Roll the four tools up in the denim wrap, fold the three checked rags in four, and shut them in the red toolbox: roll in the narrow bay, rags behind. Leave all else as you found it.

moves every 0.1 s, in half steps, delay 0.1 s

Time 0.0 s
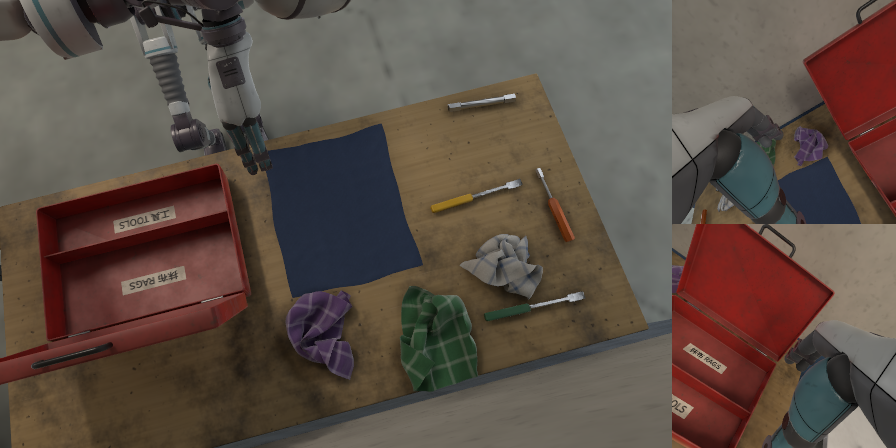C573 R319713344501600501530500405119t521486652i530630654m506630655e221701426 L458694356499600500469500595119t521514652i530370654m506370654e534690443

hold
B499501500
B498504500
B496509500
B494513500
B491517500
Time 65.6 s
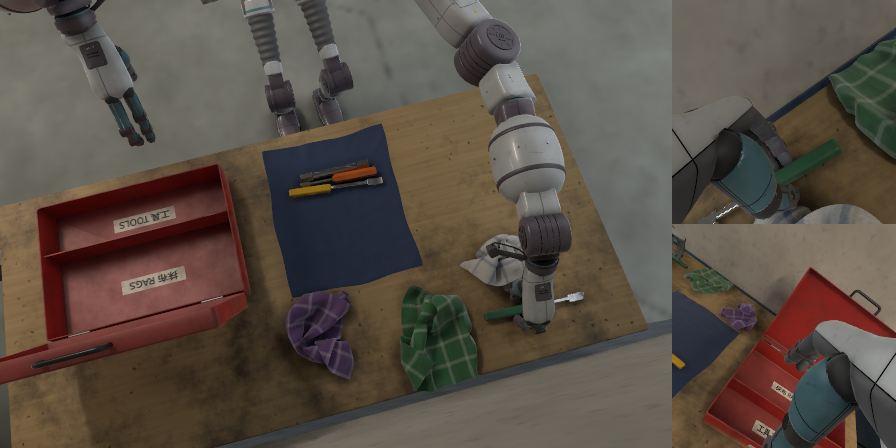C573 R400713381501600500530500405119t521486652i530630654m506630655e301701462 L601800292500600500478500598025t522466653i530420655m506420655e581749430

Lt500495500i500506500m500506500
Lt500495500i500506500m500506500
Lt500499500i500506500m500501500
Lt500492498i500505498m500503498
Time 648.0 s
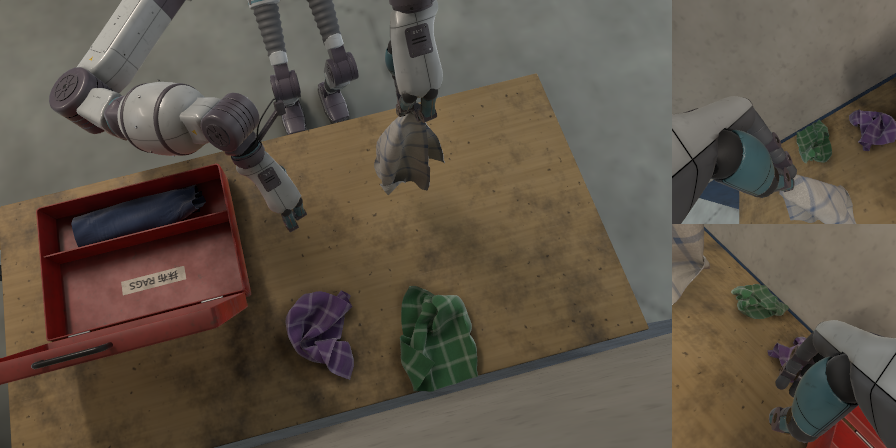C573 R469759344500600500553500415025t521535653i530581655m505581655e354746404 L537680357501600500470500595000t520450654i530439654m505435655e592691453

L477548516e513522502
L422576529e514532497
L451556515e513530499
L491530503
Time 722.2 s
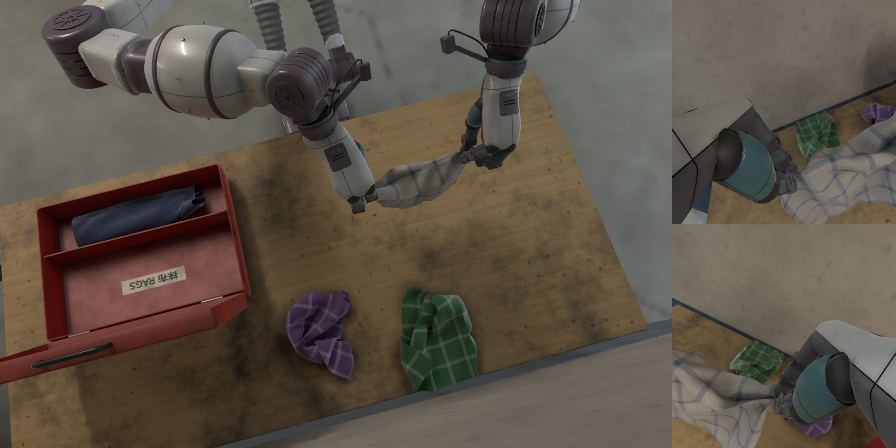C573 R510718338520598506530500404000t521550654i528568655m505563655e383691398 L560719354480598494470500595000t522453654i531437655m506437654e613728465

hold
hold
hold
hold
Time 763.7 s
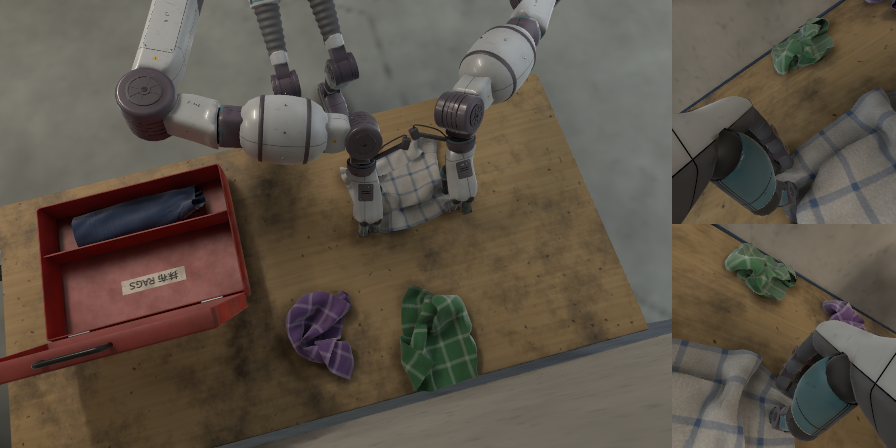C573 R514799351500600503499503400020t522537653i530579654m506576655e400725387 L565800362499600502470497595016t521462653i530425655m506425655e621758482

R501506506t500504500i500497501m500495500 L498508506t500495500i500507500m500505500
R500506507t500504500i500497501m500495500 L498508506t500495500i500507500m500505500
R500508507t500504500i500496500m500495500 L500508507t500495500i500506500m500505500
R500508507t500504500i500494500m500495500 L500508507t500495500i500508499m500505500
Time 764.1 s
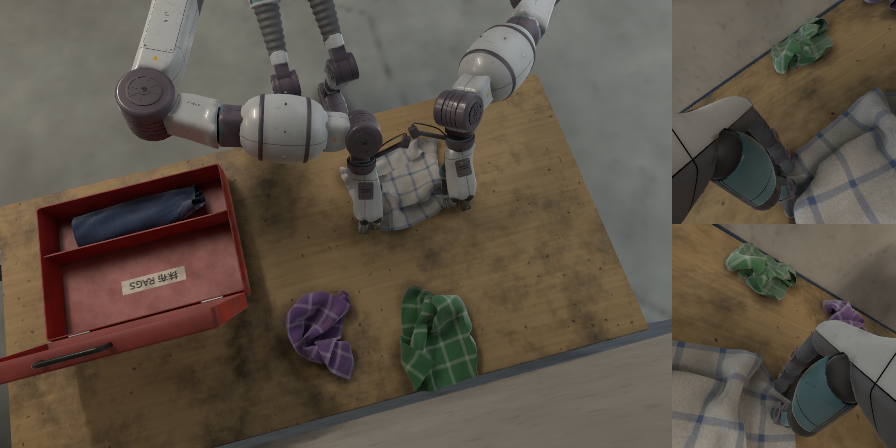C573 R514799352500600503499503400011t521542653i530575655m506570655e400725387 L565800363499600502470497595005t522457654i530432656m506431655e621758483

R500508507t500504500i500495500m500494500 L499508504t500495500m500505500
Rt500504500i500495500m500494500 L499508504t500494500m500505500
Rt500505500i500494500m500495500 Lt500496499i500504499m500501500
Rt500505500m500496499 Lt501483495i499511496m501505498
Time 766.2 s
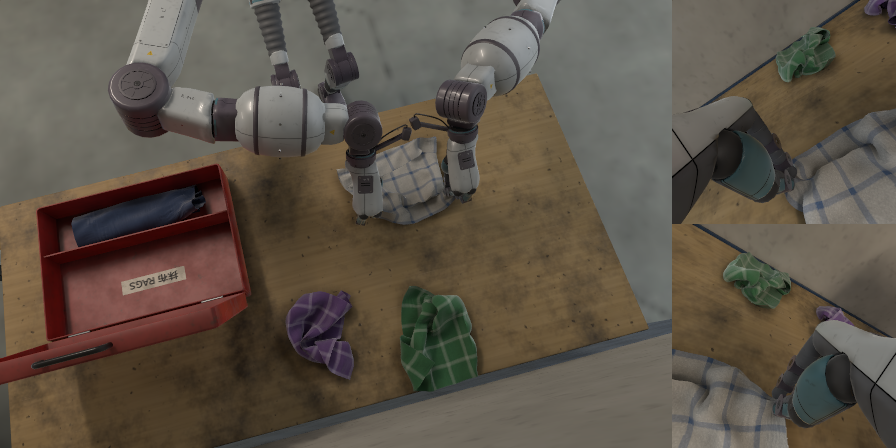C573 R514787351501600503501503400000t521548654i529564655m505557653e397719388 L565787363498600503470497595000t520451654i530440654m507437654e621753481

R486418471499488494500 L499420484497502505500
R485410465499486494500 L498410482495500504500
R485412465499486494500 L498412482495500504500
R486412464499486494500e469470513 L498410479497500505500e494462477
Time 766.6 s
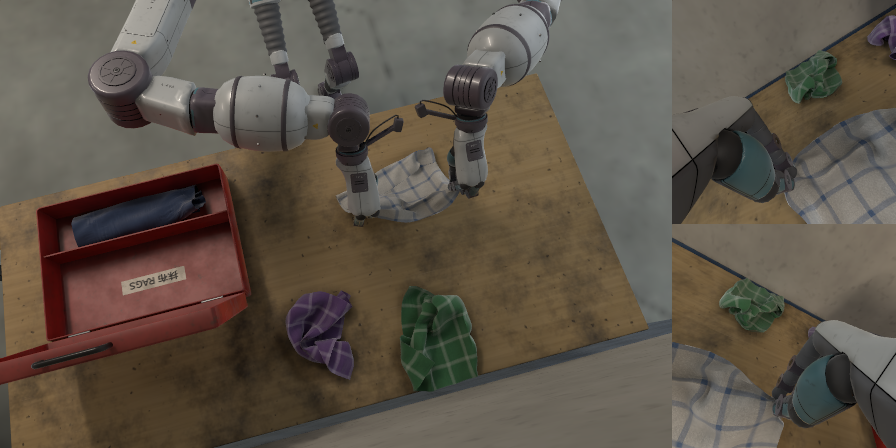C573 R511772346503600503509502400000t521548654i529564655m505557653e392714389 L564773361496600500470499595000t520451654i530440654m507437654e621749479

R487410462499486494500e475466512 L501412474497500505500e493460475
R490410462500488493500e480470511 L500412471498500503500e486460468
R492410458500488493500e487474508 L501412467498500503500e481462465
R493416457500490493500e495478507 L502412462497500505500e477462462
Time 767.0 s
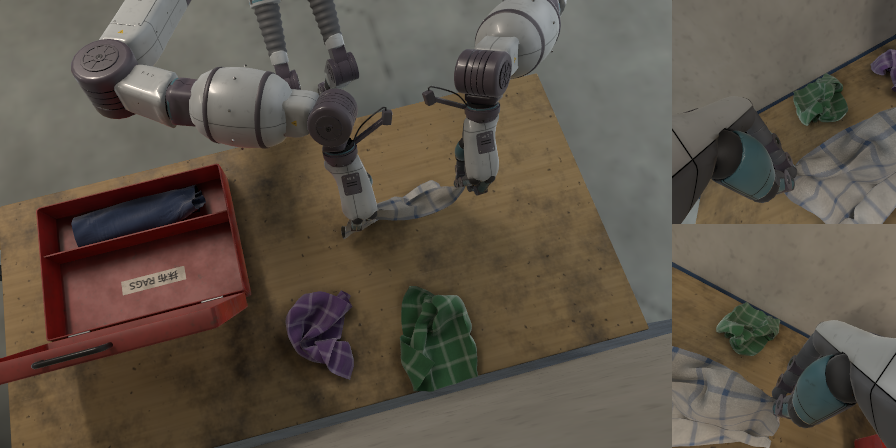C573 R509753338507600503518501402000t521548654i529564655m505558653e388708391 L564754355493600498471500596000t520451654i530440654m507437654e619741474

R495414455500490493500e501478506 L502414458498500506500e474462460
R496416456501490496500e505478503 L502416458498500506500e472458459
R496422461501490496500e508480503 L502422462e475458466
R497434466501492496500e508484503 L502432470498500503500
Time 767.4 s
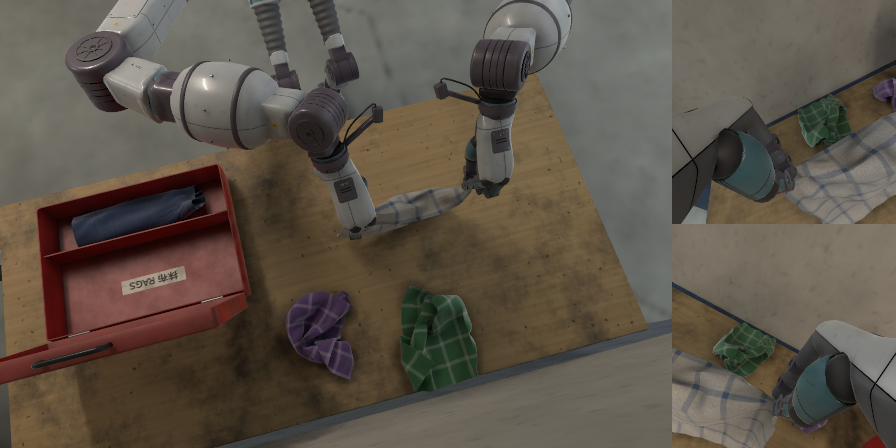C573 R509736329511599504526501403000t521548654i529564655m505558653e388703392 L564737347488599497471499596000t520451654i530440654m507437654e614733466

R497452476501494496500e506488502 L500452478
R499470484499496497500 L500470486
R500488493 L503486492
R501496498
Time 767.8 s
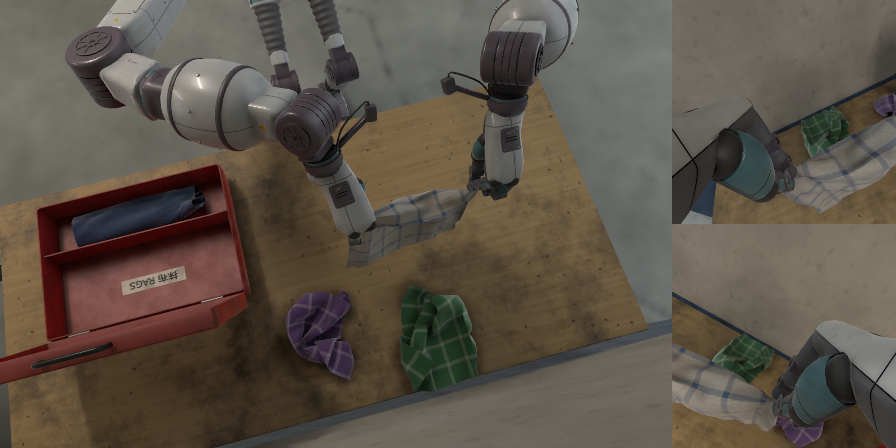C573 R508727325513599505530501405000t521548654i529564655m505558653e389700393 L564727343487599497471499596000t520451654i530440654m507437654e610727461

hold
hold
hold
hold
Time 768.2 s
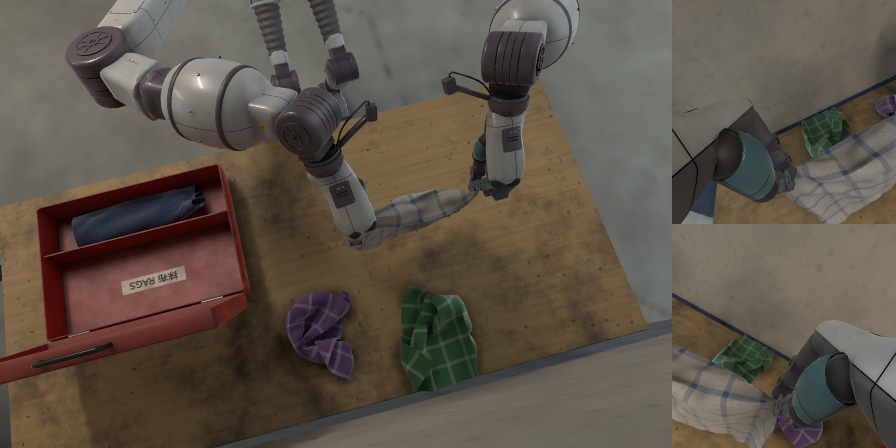C573 R508727325513599505530501404000t521548654i529564655m505558653e389700393 L564727342487599496471500596000t520451654i530440654m507437654e610726461

hold
hold
hold
hold
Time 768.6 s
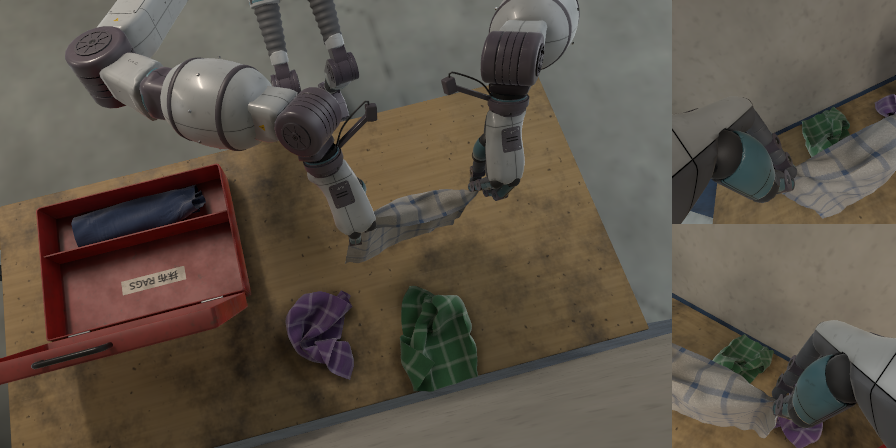C573 R508727325513599505530501404000t521548654i529564655m505558653e389700393 L564727342487599496471500596000t520451654i530440654m507437654e610726461

hold
hold
hold
hold
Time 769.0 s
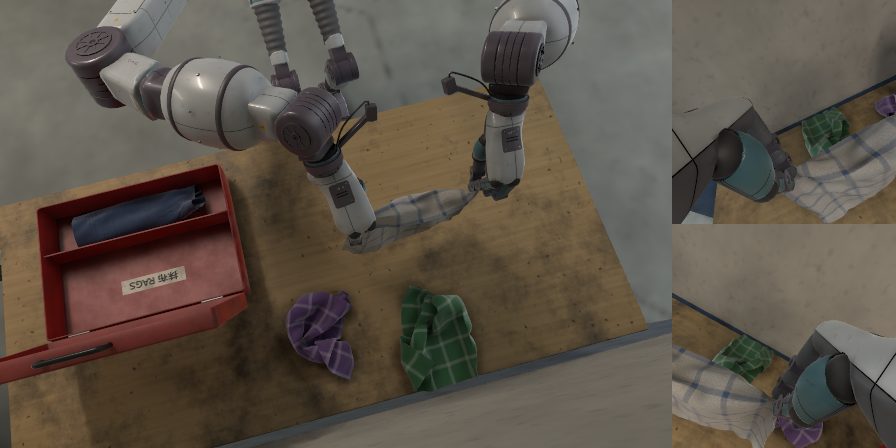C573 R508727325513599505530501404000t521548654i529564655m505558653e389700393 L564727342487599496471500596000t520451654i530440654m507437654e610726461

hold
hold
hold
hold
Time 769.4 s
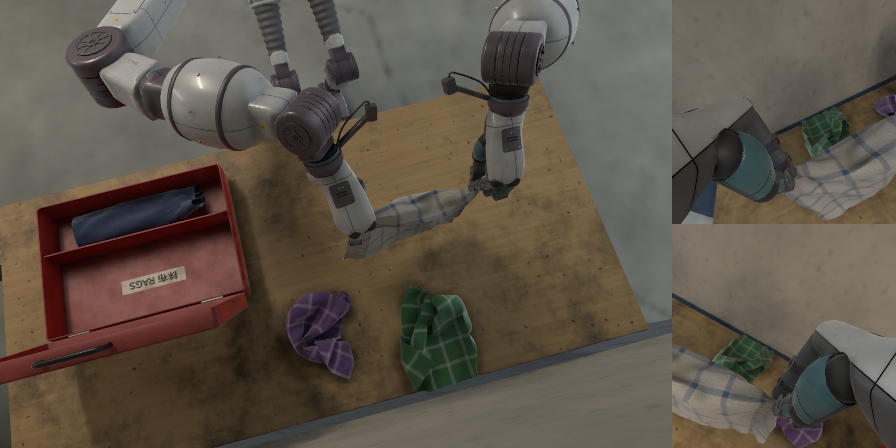C573 R508727325513599505530501404000t521548654i529564655m505558653e389700393 L564727342487599496471500596000t520451654i530440654m507437654e610726461

hold
hold
hold
hold
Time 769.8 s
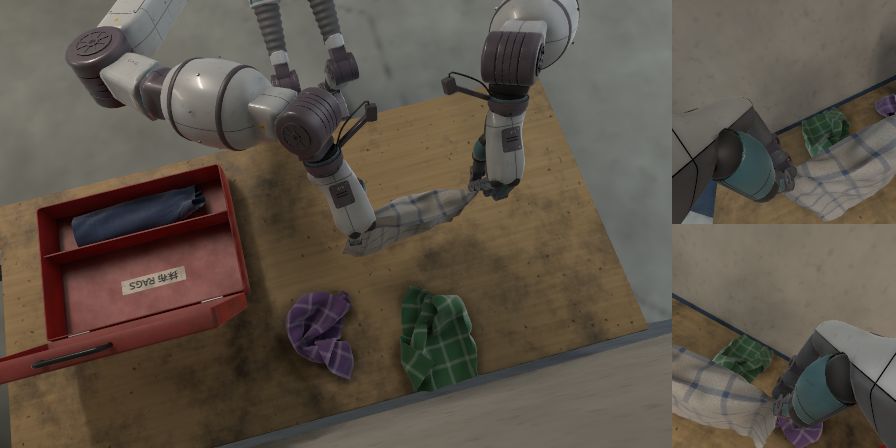C573 R508727325513599505530501404000t521548654i529564655m505558653e389700393 L564727342487599496471500596000t520451654i530440654m507437654e610726461

hold
R500502493 L499502494
R499504484 L499502484
R497506469499500502500 L498506467
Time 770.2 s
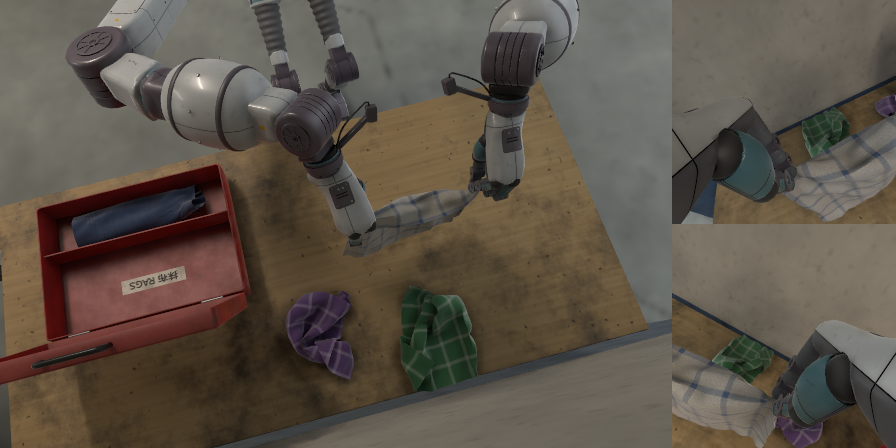C573 R508727324513599505530501404000t521548654i529564655m505558653e389700393 L564727342487599496471500596000t520451654i530440654m507437654e610726461

R495508455 L497510454499498497500
R495512443498500503500 L500512444
R495516441 L499514441
R495518451498498503500e521506495 L498516450499500497500
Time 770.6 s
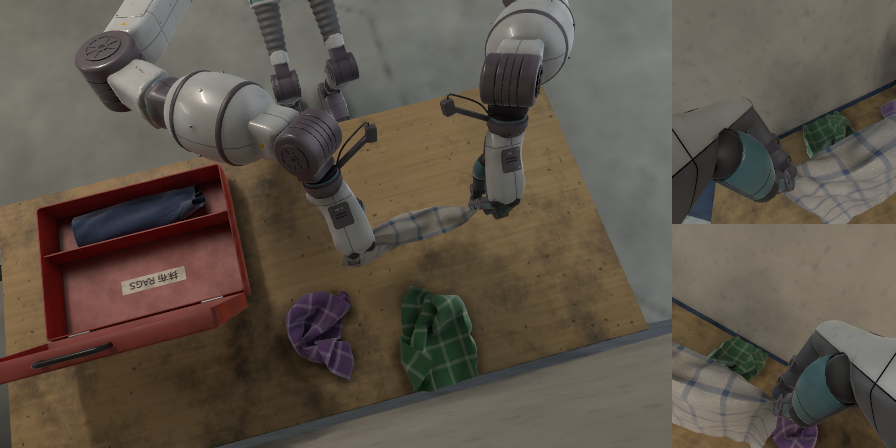C573 R507729314511599504530500404000t521548654i529564655m505558653e393702391 L564729332488599497470500595000t520451654i530440654m507437654e605726455

R493520468e507506497 L496522468
R491526496e487508501 L494528498
R489532524 L490532525
R488540543 L489540544e533524533
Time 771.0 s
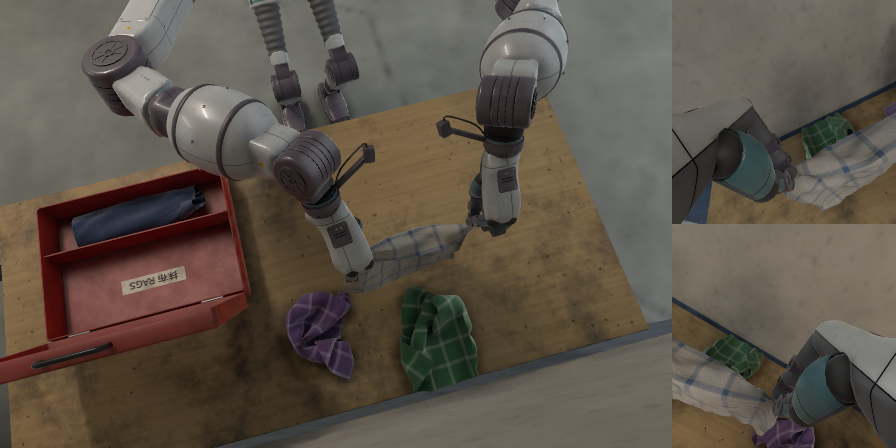C573 R506734310510599504530500405000t521548654i529564655m505558653e395703391 L563735328489599497470500595000t520451654i530440654m507437654e601727451

R489540551 L488540550
R488542553 L490542554
R490544554 L490546554
R490542554 L490542554
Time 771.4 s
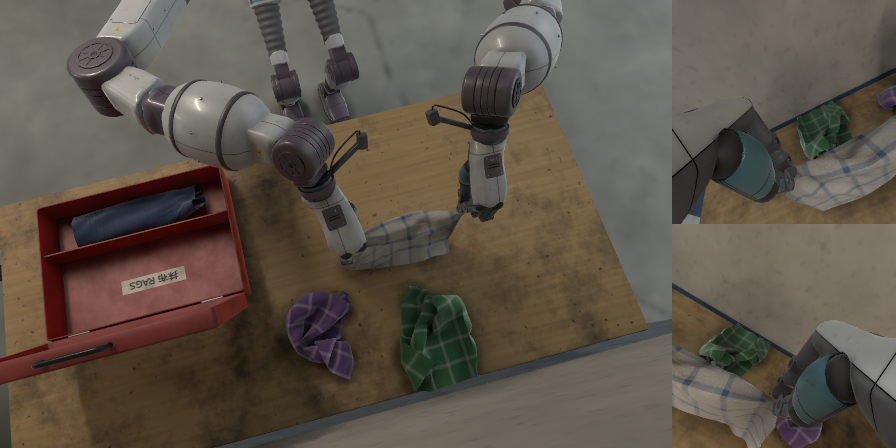C573 R504742320510599503530499405000t521548654i529564655m505558653e386707392 L561743338490599496470501595000t520451654i530440654m507437654e608733458

R491542555e468512507 L489542555
R491542555500500500500e470508508 L489540555e529520539
R490542554 L489542555
R490540554 L490540554
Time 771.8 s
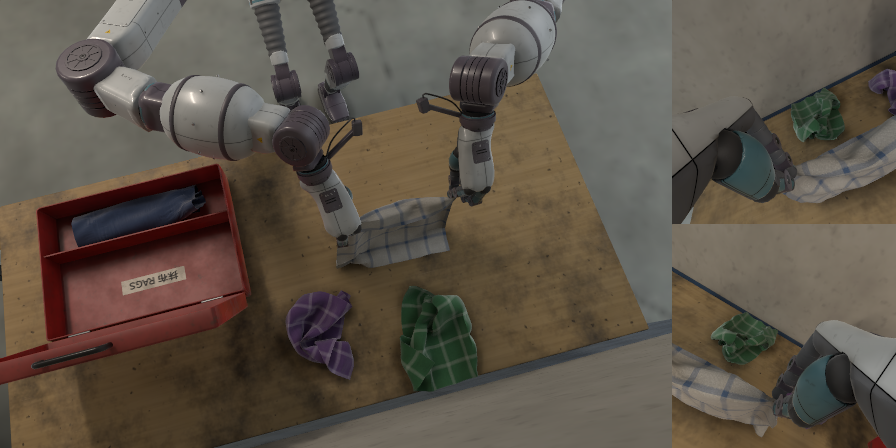C573 R502751331510599502530499405000t521548654i529564655m505558653e379710393 L559752349490599496470501595000t520451654i530440654m507437654e614739466

R489544555 L490546554
R490542554 L490542554
R490540554e475508507 L489542555
R489540555 L489540555
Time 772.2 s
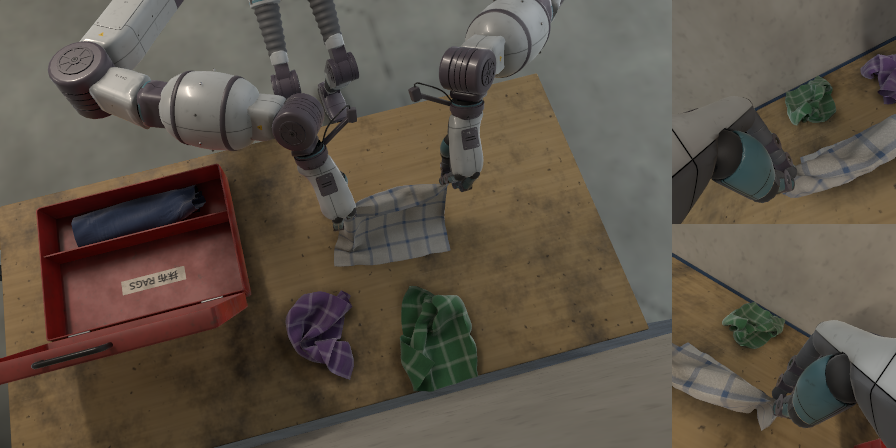C573 R499761343511599502530499405000t521548654i529564655m505558653e372714395 L556761362490599496470501595000t520451654i530440654m507437654e620745476

R489540555 L487540554e520512538
R489540555 L489538555
R489540555 L486540556
R489540555 L487542557
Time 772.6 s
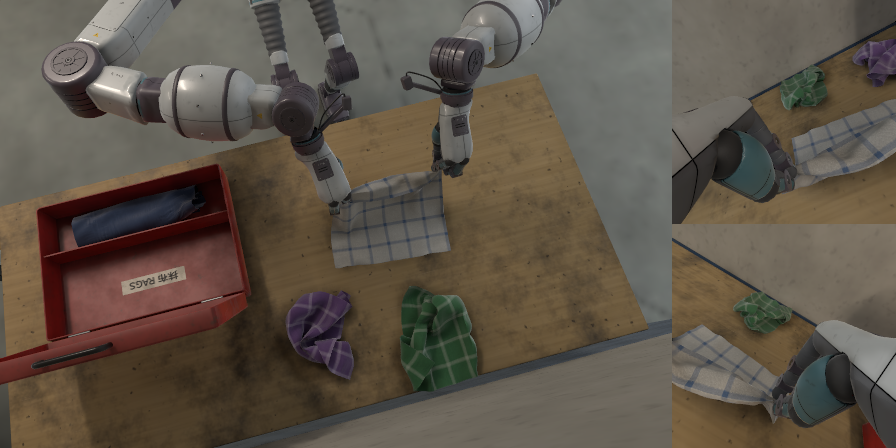C573 R497768354511599502530499405000t521548654i529564655m505558653e368716397 L554768372490599496470501595000t520451654i530440654m507437654e623747482

R487540554e483510507 L489540555
R487540557 L489538555
R489538555 L489538555
R489536551 L488536550
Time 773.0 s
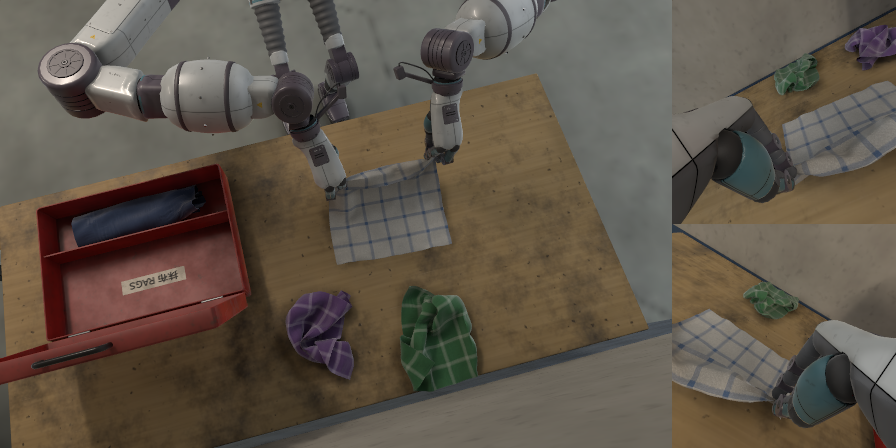C573 R494776365511599502530499405000t521548654i529564655m505558653e364719398 L551777383490599496470501595000t520451654i530440654m507437654e626751490

R490530542 L490532542e511504530
R494522530 L494522530
R496514519 L496514519
R499508509 L497506508
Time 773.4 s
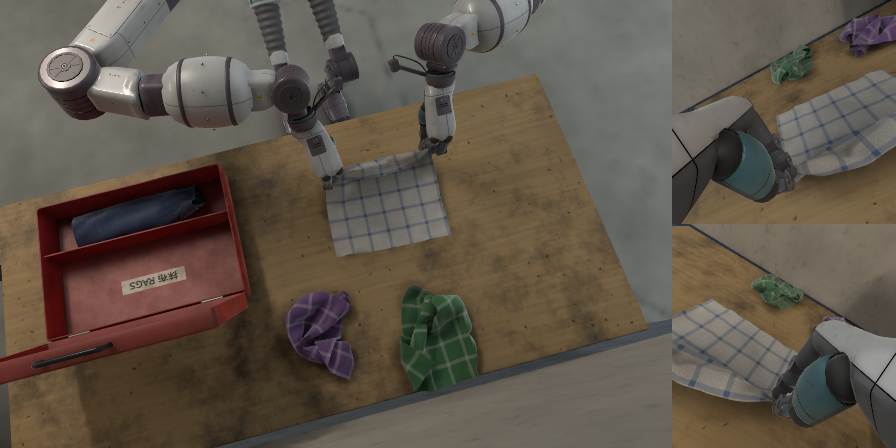C573 R492781373511599503530499405000t521548654i529564655m505558653e361722399 L549782391490599496470501595000t520451654i530440654m507437654e629752497

hold
L500500500
hold
hold
hold
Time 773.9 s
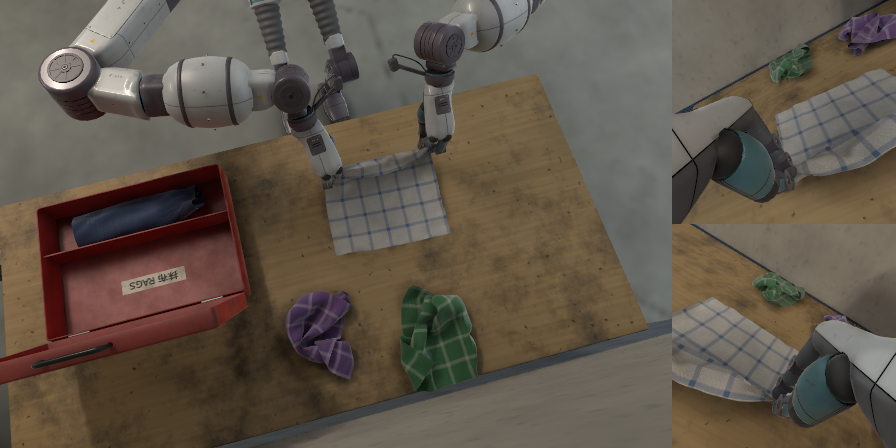C573 R492782373510599503530500405000t521548654i529564655m505558653e361723399 L549783392490599496470501595000t520451654i530440654m507437654e629753497

R501498498 L502498494
R502496494502502501500 L504496488500502500500
R505490486501504503500 L508492478501504498500
R506486480499506502500 L512488472501506498500
R507484476499506502500e516482494 L516484463501506498500
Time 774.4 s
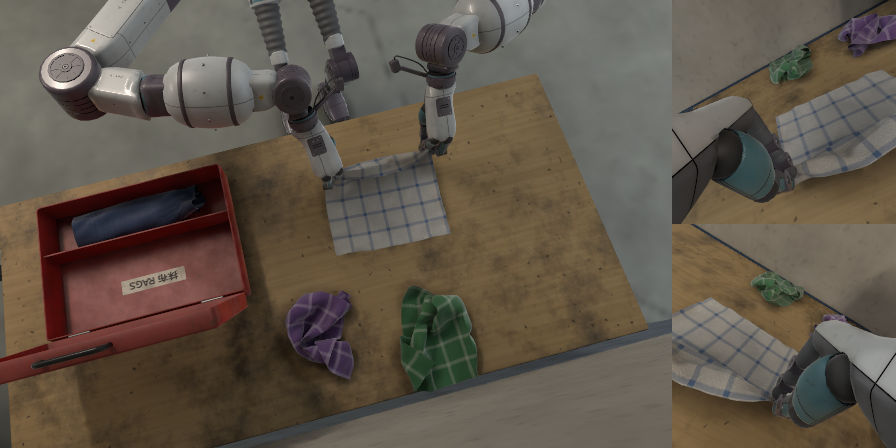C573 R492781372510599503529500404000t521548654i529564655m505558653e363722399 L550782389490599497471500596000t520451654i530440654m507437654e628753496

R508484471499508502500 L518484456501508498500
R508486467497508501500 L517488454498508499500
R509496465496506502500 L515496454497506498500
R509502462493504500500 L513502453492504497500
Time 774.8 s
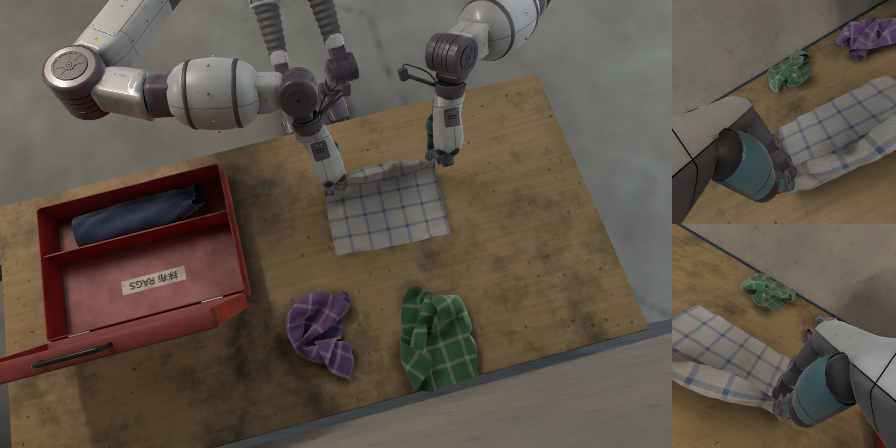C573 R494778366509600502524500403000t521548654i529564655m505558653e366720397 L553779381491600498476500597000t520451654i530440654m507437654e627751492

R508506460491504499500 L513506453491504499500
R506510460491504499500 L513510453491504499500e495504489
R508510460491504499500e512506494 L513510453489502498500
R509514462489502498500e511506495 L512512455489502498500
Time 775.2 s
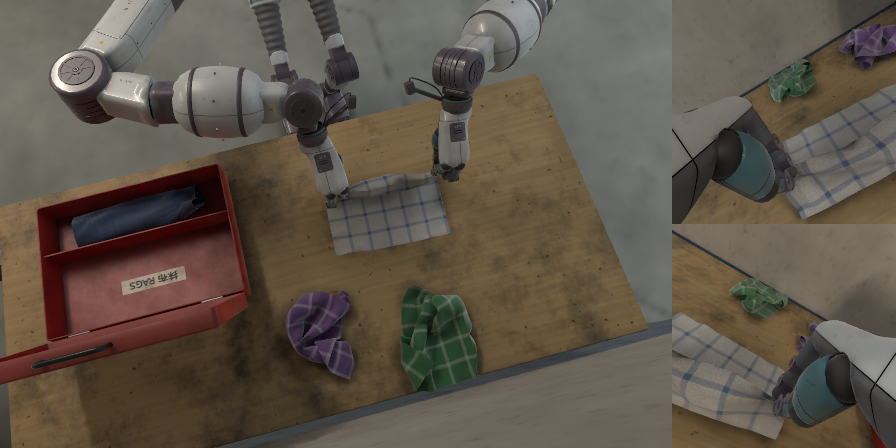C573 R496779358509600497521495402000t521548654i529564655m505558653e369721396 L556780371492599494479505598000t520451654i530440654m507437654e625753489

R508518464489502498500e508510496 L510518458489502498500
R508520464489502498500e508512496 L508520460488502499500
R507524466489502498500 L506526463488502499500
R507524466488502496500 L509524462487502498500
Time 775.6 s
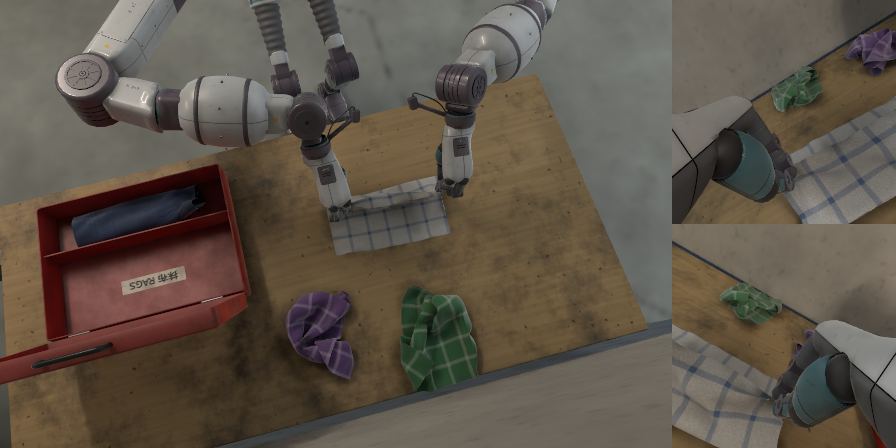C573 R498782350510599490519488403000t521548654i529564655m505558653e371723395 L558783362493599487481512597000t520451654i530440654m507437654e624755487

R506526467488502496500 L507526466488502496500
R504524469489502498500 L506524467489500498500
R505522472491500499500 L506520470491500499500
R504522476493500500500 L504520476
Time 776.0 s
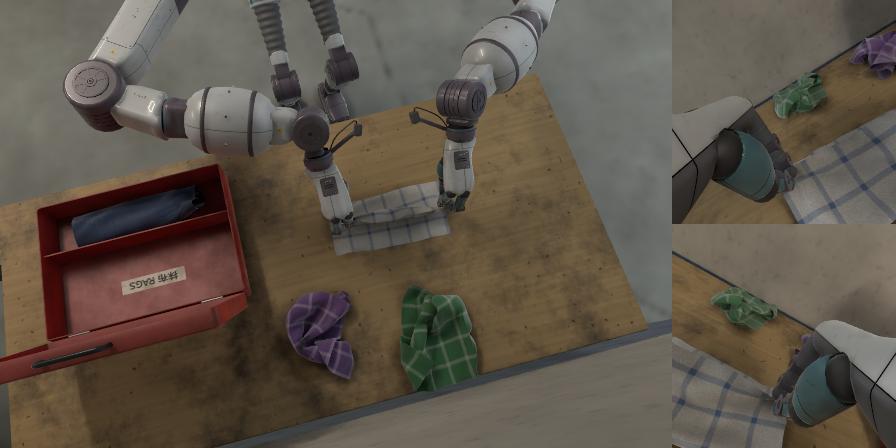C573 R499787343512598483518481403000t521548654i529564655m505558653e372727394 L560788354495598479482519596000t520451654i530440654m507437654e622759485

R505518479e507506497 L505520479496500499500
R503518482496500499500e507504497 L503518482496500499500
R501518484 L503518485
R500520493 L500520493
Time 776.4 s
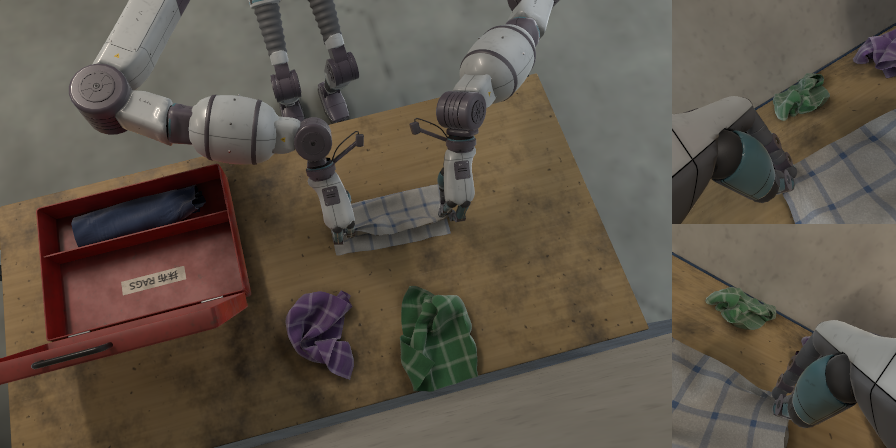C573 R500791338512597479518477404000t521548654i529564655m505558653e374729393 L561792350495597476482523596000t520451654i530440654m507437654e621761484

R501514498503500499500 L499516497500500500500
R499514504 L498514503502500501500
R498510506503500499500 L498510506504500501500
R498508506 L498508506
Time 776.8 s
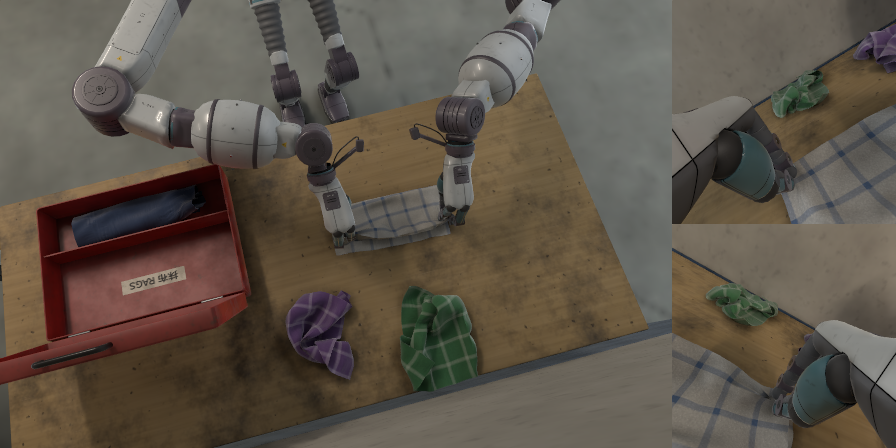C573 R500794338512597480518478404000t521548654i529564655m505558653e375731393 L561796349495597477482522596000t520451654i530440654m507437654e620763484

R498506503502500501500
R499504502502500501500
L502500501
hold
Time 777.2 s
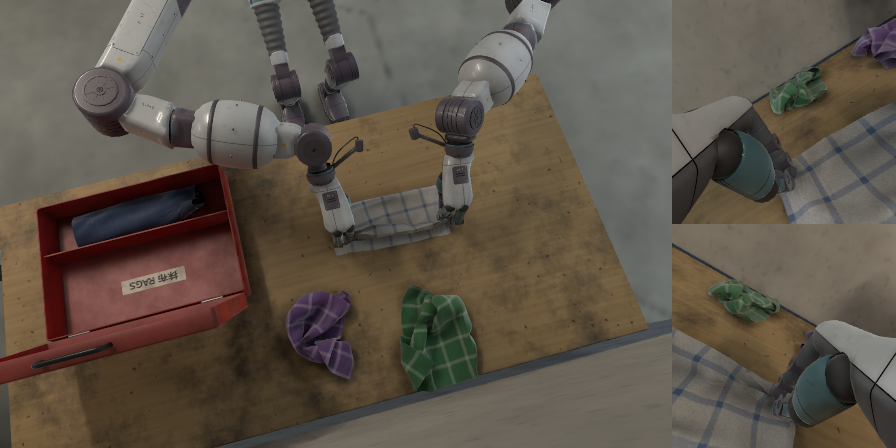C573 R500796338512597481518479404000t521548654i529564655m505558653e374731393 L561797350495597478482521596000t520451654i530440654m507437654e620764484

hold
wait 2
R502498501 L499498502
R501494503498500499500 L499494502498500499500
R501488506496500499500 L498488503496500499500e505492506
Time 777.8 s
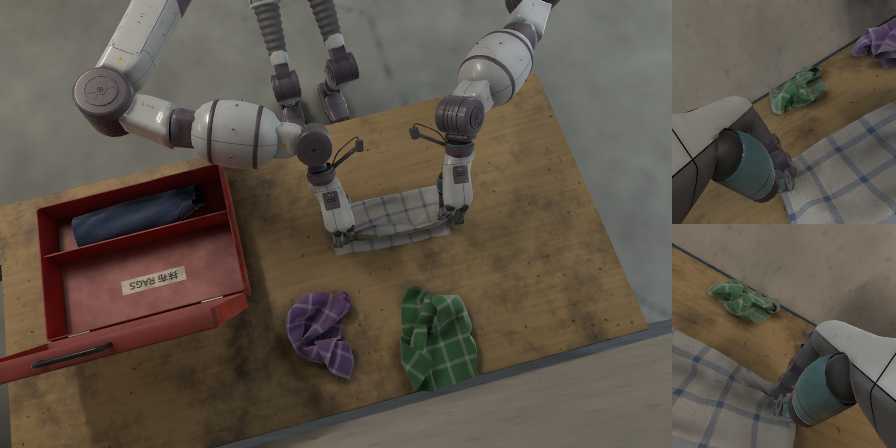C573 R500796339512598481518479404000t521548654i529564655m505558653e374731393 L561797350495597478482521596000t520451654i530440654m507437654e620764484

R500482507492500497500 L498484506493500500500
R499478509489500498500 L499478509491500499500
R499476509489500498500 L498478511489500498500
R501476513489500498500e496490502 L495476511488500499500
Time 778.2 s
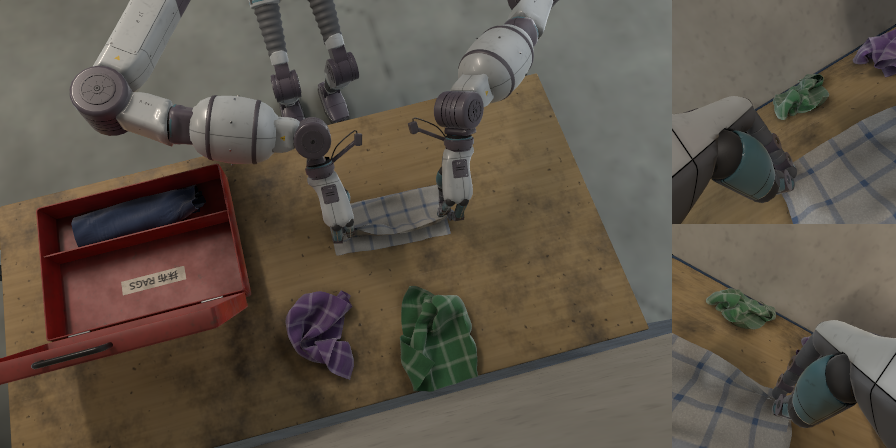C573 R500792340513596476517474405000t521548654i529564655m505558653e373731393 L560793351496596473483526595000t520451654i530440654m507437654e621763486

R500478514487500498500 L495478514487500498500
R499482519482500497500 L495480518482500497500
R498484520481500496500 L494486523481500496500
R499486523478500497500 L494486523478500497500
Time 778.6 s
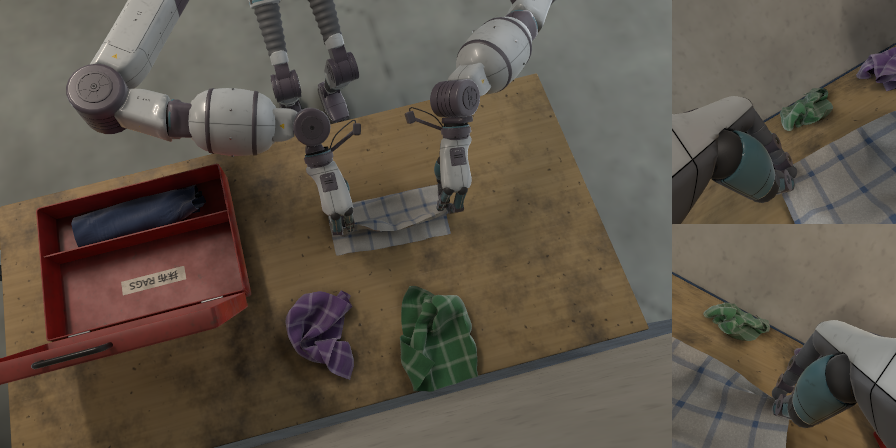C573 R500787343515593466517464408000t521548654i529564655m505558653e372730394 L559788354498593463483536592000t520451654i530440654m507437654e623763490

R499486523476500496500 L494486523478500497500
R499492519476500496500e497510501 L496492519478500497500
R498496511478500497500 L496496512479500495500e505518528
R501504498480500498500 L499504497479500495500e501522520
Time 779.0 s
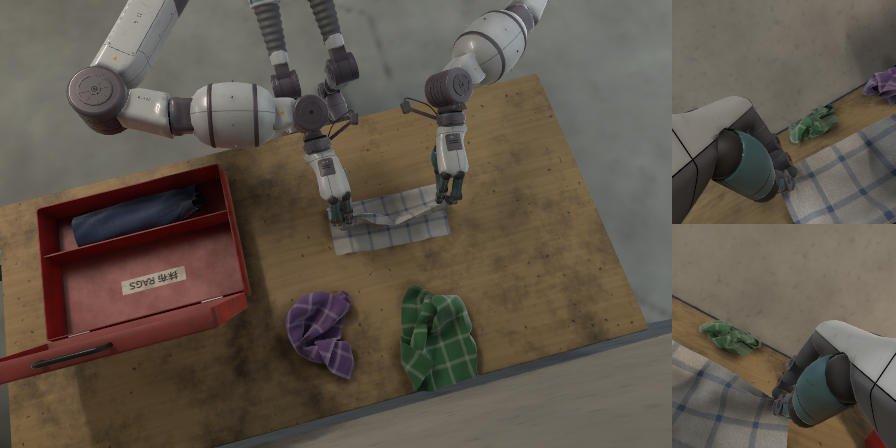C573 R499784346518585451515449416000t521548654i529564655m505558653e370733395 L559786357500586449484550585000t520451654i530440654m507437654e625767497

R502512487482500497500 L502510487481500496500
R503520482482500497500 L504520481482500497500
R504518481482500497500 L504518481482500497500
R504520483487500498500 L503520482487500498500
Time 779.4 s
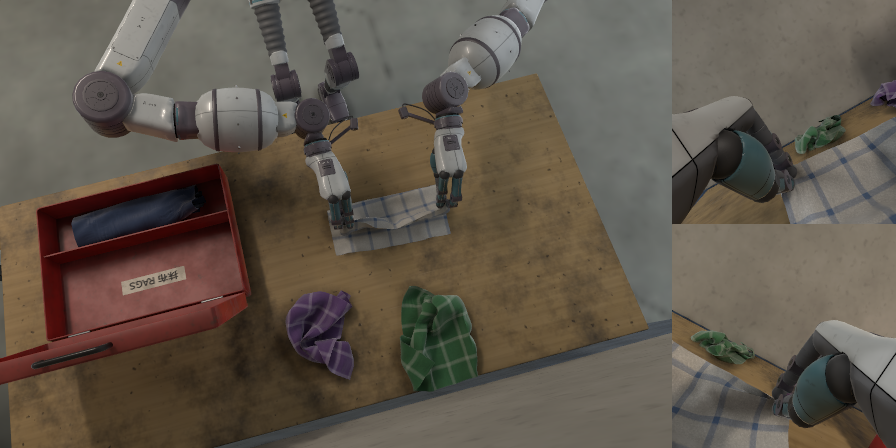C573 R500786343520578441514438423000t521548654i529564655m505558653e371736394 L559787354502578438486562577000t520451654i530440654m507438654e624773500

R503520485491500499500 L503520485489500498500
R501522488 L502522489496500499500
R500524493500500500500 L501524496500500500500
R501522503506500499500e503502499 L500520500504500501500
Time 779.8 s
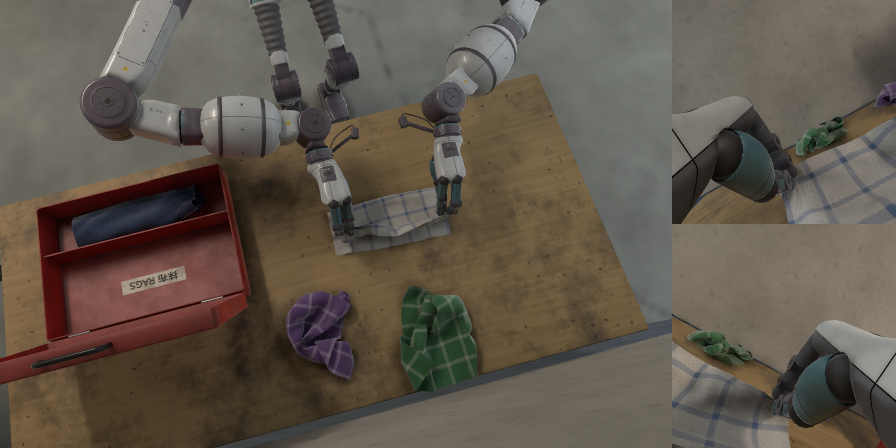C573 R500790340520575437514434426000t521548654i529564655m505558653e372740394 L560792352503575434486566574000t520451654i530440654m507438654e622778501

R499518509509500501500 L498520506509500501500
R499516512511500502500 L499518512511500502500
R498516511511500502500 L499516512511500502500e508484498
R500512507509500501500 L500510507509500501500
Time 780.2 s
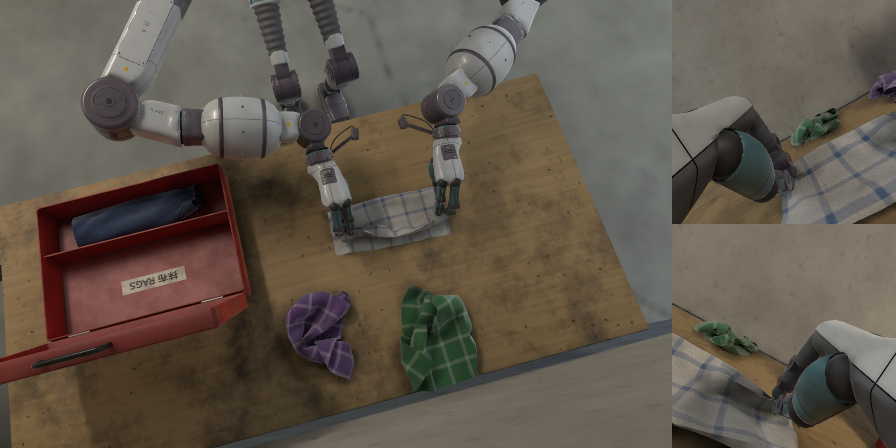C573 R500794342520579441514439422000t521548654i529564655m505558653e373741394 L559796353502579438486561578000t520451654i530440654m507438654e622778501

R499506504 L499506504507500500500
R501502503503500499500
hold
R500500500
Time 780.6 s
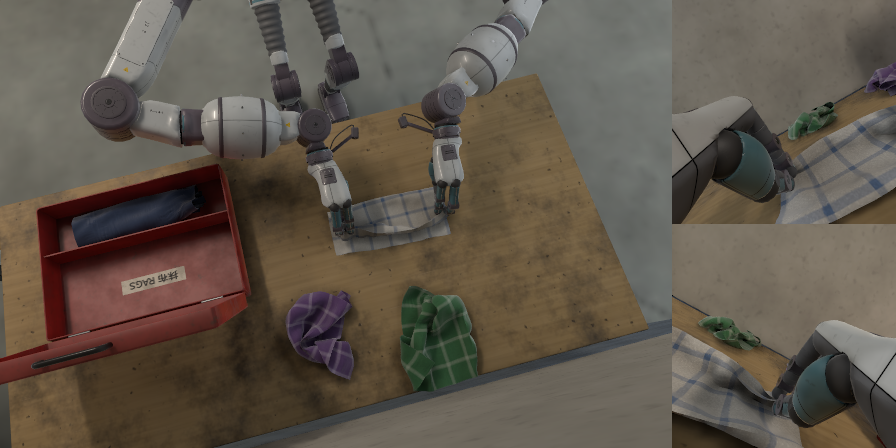C573 R500796343519581444514441420000t521548654i529564655m505558653e372741394 L559797354502581441485558580000t520451654i530440654m507438654e623776500

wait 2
R499496502502500501500 L499496502
R498490506503500502500 L498492506502500501500
R498480511506500502500e494480501 L498482511506500502500
R495470514509500501500e492472502 L497472515511500502500
